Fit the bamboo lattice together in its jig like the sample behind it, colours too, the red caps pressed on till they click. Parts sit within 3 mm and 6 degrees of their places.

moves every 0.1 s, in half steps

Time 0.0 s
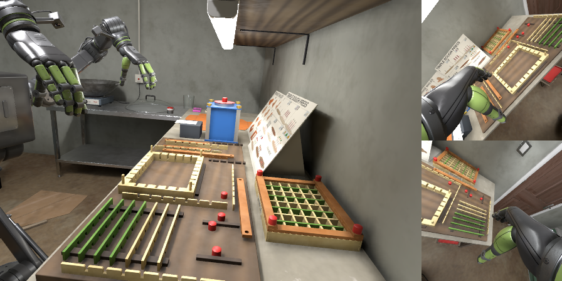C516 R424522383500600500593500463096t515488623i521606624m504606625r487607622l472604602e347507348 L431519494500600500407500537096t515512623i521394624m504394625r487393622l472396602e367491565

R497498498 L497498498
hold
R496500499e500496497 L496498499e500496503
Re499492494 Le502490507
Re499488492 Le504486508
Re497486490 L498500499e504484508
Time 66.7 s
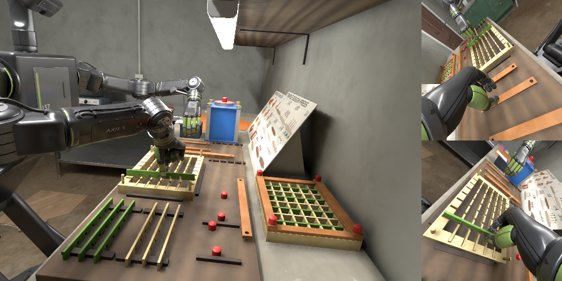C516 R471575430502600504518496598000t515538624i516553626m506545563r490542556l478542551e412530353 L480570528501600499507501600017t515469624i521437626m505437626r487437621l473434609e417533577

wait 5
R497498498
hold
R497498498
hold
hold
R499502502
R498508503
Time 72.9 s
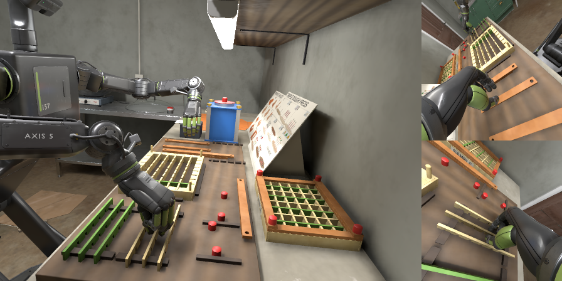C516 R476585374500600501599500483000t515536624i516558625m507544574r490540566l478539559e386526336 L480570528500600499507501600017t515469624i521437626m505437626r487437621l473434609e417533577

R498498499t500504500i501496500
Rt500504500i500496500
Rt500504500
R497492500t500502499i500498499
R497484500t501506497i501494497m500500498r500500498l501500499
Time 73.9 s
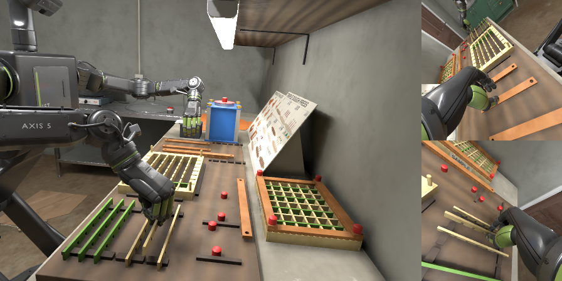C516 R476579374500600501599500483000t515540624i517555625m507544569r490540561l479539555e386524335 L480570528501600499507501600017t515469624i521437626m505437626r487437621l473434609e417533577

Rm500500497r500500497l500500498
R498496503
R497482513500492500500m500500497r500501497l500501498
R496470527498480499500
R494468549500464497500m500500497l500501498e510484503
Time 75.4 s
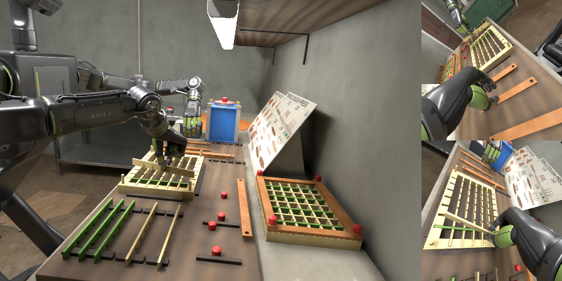C516 R472568427500600504544496590000t515540624i517555625m507545563r490543556l478542551e407525348 L480570528500600499507501600017t515469624i521437626m505437626r487437621l473434609e417532577

R494514572503448500500e553516552
R496528550501462498500e538522543
R496536530501476498500e522520527
R496526515501488498500e513516518
R496512505501494498500e507512511
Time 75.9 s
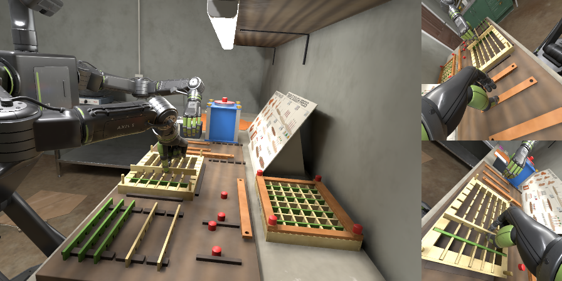C516 R472575437499600505519495598000t515540624i517555625m507545563r490543556l478542551e416529358 L480570528500600499507501600017t515469624i521437626m505437626r487437621l473434609e417532577

R497502500e505504507
hold
R498498499
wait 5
R497498498
hold
R497498498
hold
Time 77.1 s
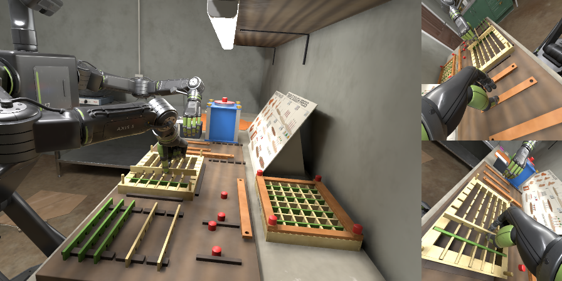C516 R472575437499600505518495598000t515540624i517555625m507545563r490543556l478542551e416530358 L480570528500600499507501600017t515469624i521437626m505437626r487437621l473434609e417532577

hold
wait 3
R498502499500502500500
R499508502
R496512502
R495512503
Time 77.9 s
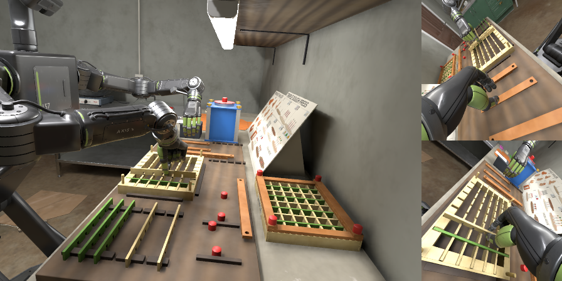C516 R472577438499600505519495598000t515540624i517555625m507545563r490543556l478542551e416531358 L480570528500600499507501600017t515469624i521437626m505437626r487437621l473434609e417532577

R494510501500500503500
R497508498
R501506496501500506500
R500504497501500506500
R498508499
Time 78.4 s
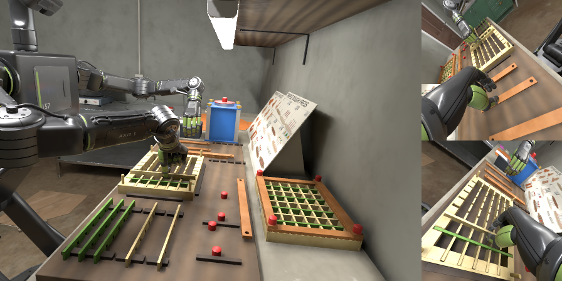C516 R472580438495600506519495598000t515540624i517555625m507545563r490543556l478542551e417532359 L480570528500600499507501600017t515469624i521437626m505437626r487437621l473434609e417532577

R498510499
R498506499
hold
R498498499
hold
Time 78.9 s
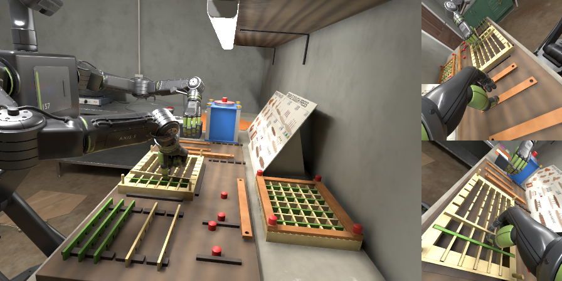C516 R472582438495600506519495598000t515540624i517555625m507545563r490543556l478542551e417533359 L480570528500600499507501600017t515469624i521437626m505437626r487437621l473434609e417532577

R498498499t501507498i500493498
R498502499t500502499i500498499
R498506499t500499500i500501500
Rt500497500i500503500
Rt500495500i500505500
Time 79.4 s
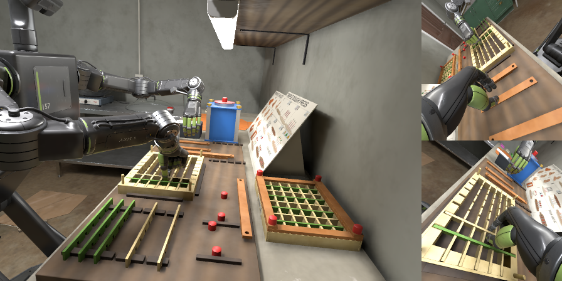C516 R472583438495600506519495598000t515537624i516558625m507545563r490543556l478542551e417533359 L480570528500600499507501600017t515469624i521437626m505437626r487437621l473434609e417532577

R497484498t500493500i499506500m500499505r500498504l500499504
R497468495498502499500i499504500m500499504r500499504l500499503
R497464482500514497500m499499508r500498507l501498506
R494470462501526498500r500500504l501499503
R493482435498544499500m500501504r500501503l500500503e454478448
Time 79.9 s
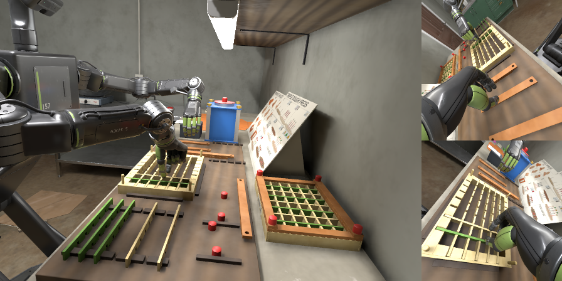C516 R471576432497600506533496594007t515531624i515563625m506543571r490541563l478539557e413530355 L480570528500600499507501600017t515469624i521437626m505437626r487437621l473434609e417532577

R492492414497558500500m500500502r500500502l500500502e441474440
R491496403498566499500m500500502r500500502e429476438
R492500398498570499500m500500502e427478444
R491500396497572500500m500500502r500499501l501500501e433482456
R492502398496572502500
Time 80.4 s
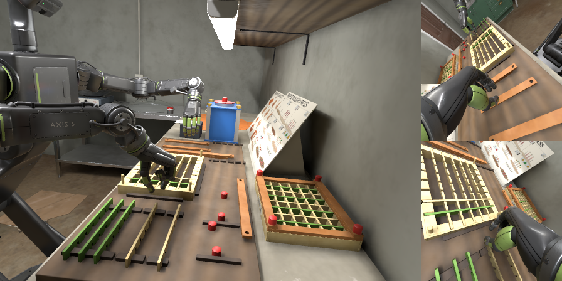C516 R470576404500600504583498555007t515531624i515563625m506543574r490541565l478539559e394524339 L480569528500600499507501600017t515469624i521437626m505437626r487437621l473434609e417532577

R492504398497572500500r500499501
R492506398497572500500
R494504405496568502500
R495504417498560503500
R496506435499548502500
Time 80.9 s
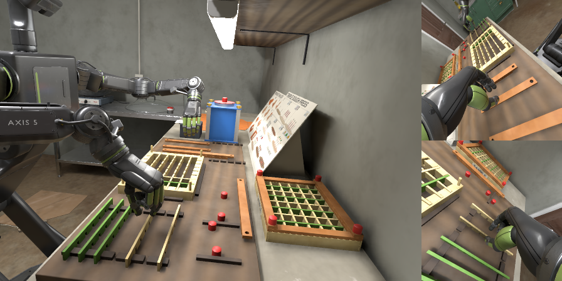C516 R469578379500600501600500496007t515531624i515563625m506543574r490540566l479539559e382523334 L480570528500600499507501600017t515469624i521437626m505437626r487437621l473434609e417532577

R496506451497534500500
R495506471499520502500
R497502488500510500500
R498500496
hold
hold
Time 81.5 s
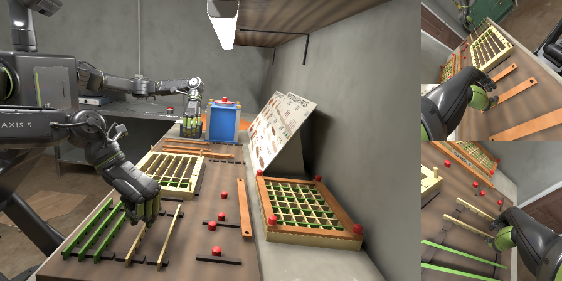C516 R468579373500600501598500483007t515531624i515563625m506543574r490540566l479539559e380524333 L480570528500600499507501600017t515469624i521437626m505437626r487437621l473434609e417532577

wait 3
R500496503
hold
R499498502
hold
hold
R497516500t500504500i500497500
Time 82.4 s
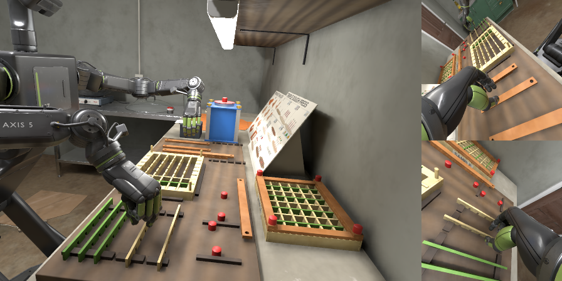C516 R468579374500600501598500483007t515531624i515563625m506543574r490540566l479539559e380524333 L480570528500600499507501600017t515469624i521437626m505437626r487437621l473434609e417532577

R497532500499502502500
R497528500i500496500
R498512499t500503500i501496500
R498502499t500503500
Rt500503500i501496500
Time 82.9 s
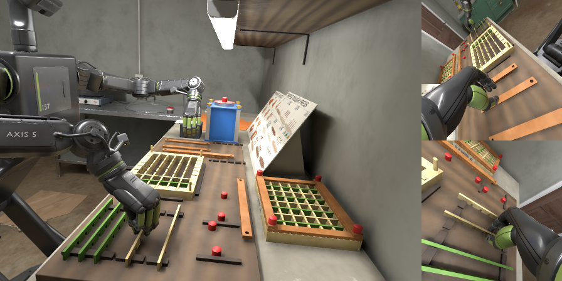C516 R468585373500600500598500482000t515537624i516557625m506543574r490540566l479539559e381525333 L480570528500600499507501600017t515469624i521437626m505437626r487437621l473434609e417532577

Rt500503500i500496500
Rt500503500i500496500
R499492502t500501500i500499500
R497484500t501505498i501495498m500500498r500500499l500500499
R497472500t501510496i502491496m500500497r500500497l500500497
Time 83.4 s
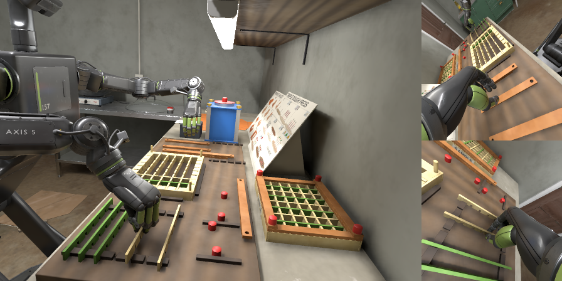C516 R468583373500600500598500482000t515538624i517555625m506543573r490540565l479539559e381525333 L480570528500600499507501600017t515469624i521437626m505437626r487437621l473434609e417532577

R497466500t501510496i502490496m500500497l501500497
R499476502t500510497i501490496m500500497r500500497
Rm500500497r500500497l501501498
Rm500500497l500500498
Rm500500497r500500497l500500498
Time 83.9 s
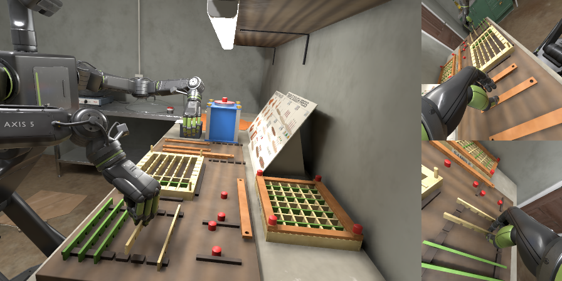C516 R468579374500600500598500482000t515539624i516554625m506544568r490540561l479540555e380524333 L480570528500600499507501600017t515469624i521437626m505437626r487437621l473434609e417532577

R499494502501498498500t502510497m500500497l500500498
R499480514501492498500m500500497r500501497l500501498e504488501
R501466531500482500500
R503464561500466497500m500500497r500501498l500501498
R504470588500452497500
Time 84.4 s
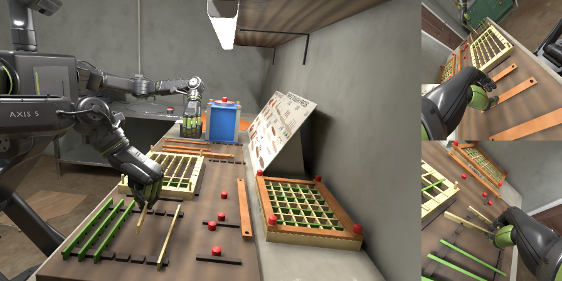C516 R469573383501600501600499501000t515539624i516554625m507544564r490541557l478541552e382522334 L480570528501600499507501600017t515469624i521437626m505437626r487437621l473434609e417532577

R506476602501444498500
R507482610502440497500m500501499r500501499l500501499
R507486613504438498500
R507486613504436498500e562496532
R505486612502436497500t501510496r499501500
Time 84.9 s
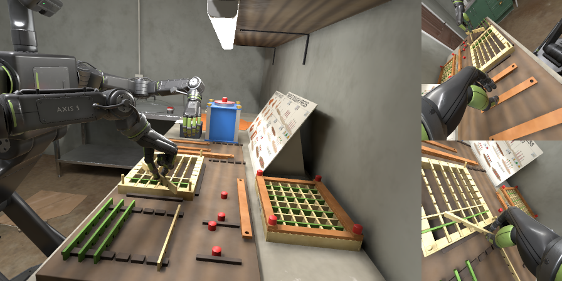C516 R471569414502600503583497556000t515539624i516554625m507545563r490542556l478542551e397522340 L480570528500600499507501600017t515469624i521437626m505437626r487437621l473434609e417532577

R505488612502436497500
R505494612504438498500
R507506610504438501500
R507516600503442500500
R504526588504450498500
